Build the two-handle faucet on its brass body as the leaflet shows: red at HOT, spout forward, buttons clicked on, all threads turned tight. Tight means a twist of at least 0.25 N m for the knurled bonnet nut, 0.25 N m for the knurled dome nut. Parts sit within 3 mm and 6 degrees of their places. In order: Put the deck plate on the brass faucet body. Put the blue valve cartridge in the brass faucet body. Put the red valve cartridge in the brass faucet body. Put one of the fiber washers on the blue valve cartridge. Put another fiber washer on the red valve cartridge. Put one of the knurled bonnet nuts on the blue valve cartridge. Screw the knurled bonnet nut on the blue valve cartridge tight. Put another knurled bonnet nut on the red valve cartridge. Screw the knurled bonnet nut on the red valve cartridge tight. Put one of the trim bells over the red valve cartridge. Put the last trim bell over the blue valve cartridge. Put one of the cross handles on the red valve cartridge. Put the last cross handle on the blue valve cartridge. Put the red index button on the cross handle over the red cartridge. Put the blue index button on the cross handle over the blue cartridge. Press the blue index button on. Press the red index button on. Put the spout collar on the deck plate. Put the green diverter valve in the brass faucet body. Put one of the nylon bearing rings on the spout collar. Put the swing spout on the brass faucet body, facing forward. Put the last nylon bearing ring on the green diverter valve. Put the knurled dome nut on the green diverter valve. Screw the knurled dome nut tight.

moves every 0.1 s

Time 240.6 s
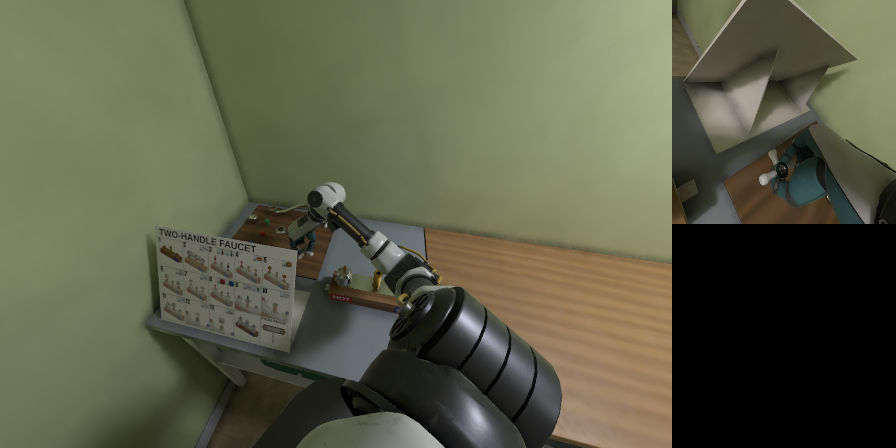C542 R474643374500600501405501468010t515528624i516562625m507544564r491541558l479541552e545610324 E452542

R535477477499468500500i502489497
R535477477499468500500r499501499l500501499
R535479477499468500500i501488496r500502499
R535481477499468499500
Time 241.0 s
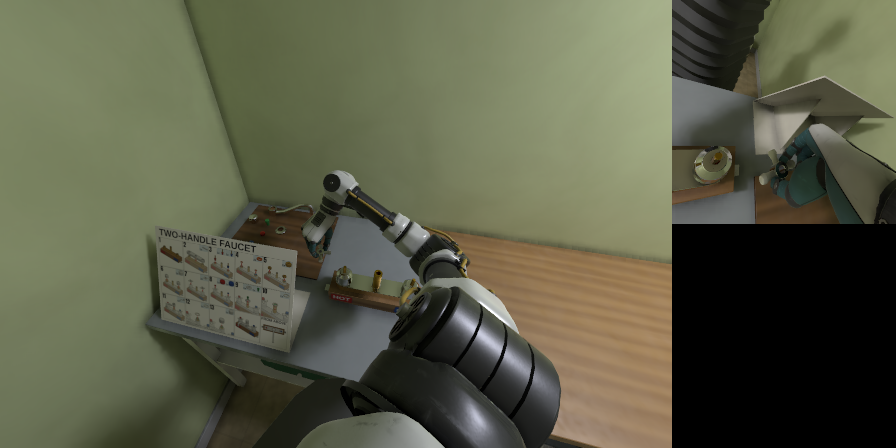C542 R489634365500600501431501428010t516528624i516562625m507545563r490542556l478542551e558598328 E452542

R535484478499468499500
R533489479499470500500t502512497
R528495481499474500500
R520503486499482499500
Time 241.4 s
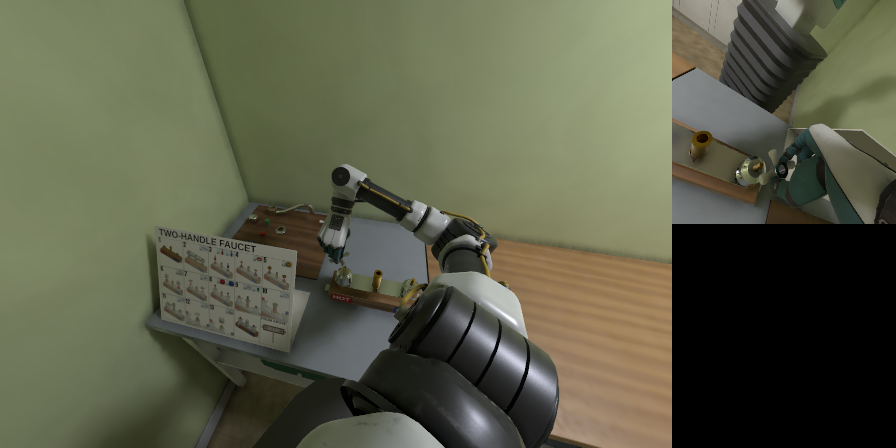C542 R503630356500600501468501405010t516528624i515562625m507545563r490543556l478542551e567588329 E452542

R510509492499490499500
R504507497
R500502499500499500500
hold
